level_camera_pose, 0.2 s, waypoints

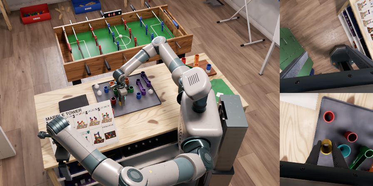R -157 1526 1389, -1 100 0, -43 0 90, 34. L -317 1110 653, 0 100 0, 3 0 100, 128. Base. Camera 1610, -1 72 70, 100 2 0
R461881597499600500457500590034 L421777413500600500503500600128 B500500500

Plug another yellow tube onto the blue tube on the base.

R474874605499600500456500590024 B500500501
